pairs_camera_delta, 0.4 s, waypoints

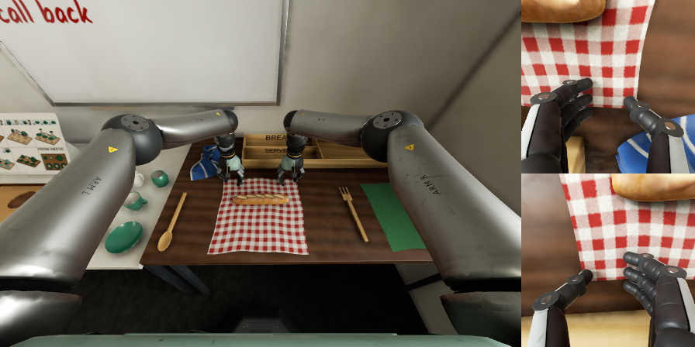R 131 27 800, -1 70 72, -100 0 -1, 41, tips 0 -30 145, 23 29 146, 0 29 146, -23 29 146. L -131 28 802, 0 69 72, -100 0 0, 42, tips 0 31 145, 23 -29 147, 0 -29 147, -23 -29 147. Base. Head 0 46. Camera 615, 0 -69 -72

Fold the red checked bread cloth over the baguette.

R: position x=+0 y=+1 z=+1 grip=+1 thumb thumb_x=+0 thumb_y=+0 thumb_z=+0 index index_x=+0 index_y=+0 index_z=+1 middle middle_x=+0 middle_y=+0 middle_z=+1 ring ring_x=+0 ring_y=+0 ring_z=+1 | L: position x=+0 y=+2 z=+1 grip=+1 thumb thumb_x=+0 thumb_y=+0 thumb_z=+0 index index_x=+0 index_y=+0 index_z=-1 middle middle_x=+0 middle_y=+0 middle_z=-1 ring ring_x=+0 ring_y=+1 ring_z=-1 | base forward=+0 left=+0 turn_left=+0.0
